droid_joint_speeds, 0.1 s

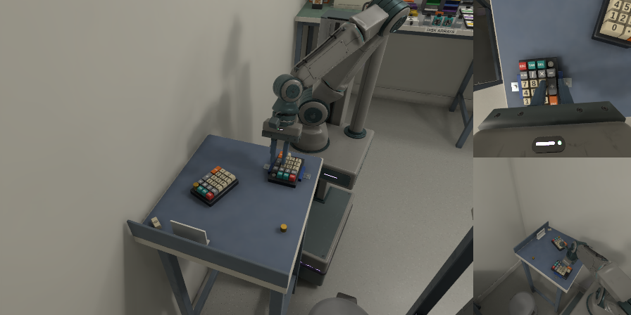R joints -108 29 -127 141 43 49 -55, 374 -1 898, 30 5 -95, 15 -99 -1, 24. Torso joints 363. Base. Camera 1063 278 1563, -63 -40 -66, -50 86 -4

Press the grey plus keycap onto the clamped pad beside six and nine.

[0.00, 0.00, 0.00, 0.00, 0.00, 0.00, 0.00, 0.74, 0.000, 0.000, 0.000, 0.00]
